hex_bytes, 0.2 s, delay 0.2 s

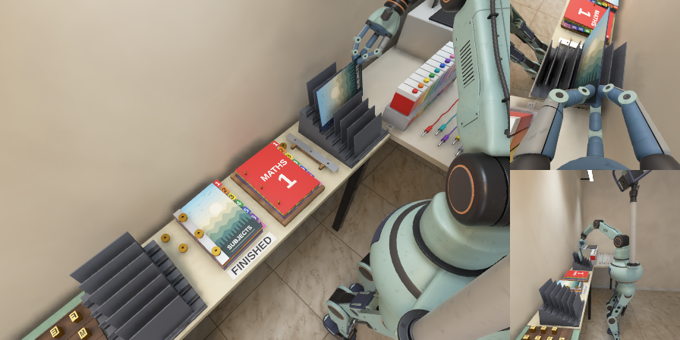R 275 579 794, -57 69 -45, -54 9 84, 0, tips 0 -8 145, 5 4 145, -5 4 145. Base. Camera 803, -5 82 57, 100 6 0

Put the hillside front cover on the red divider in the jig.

98178E9977C19878B4B2B800800800800800800800800800800800800
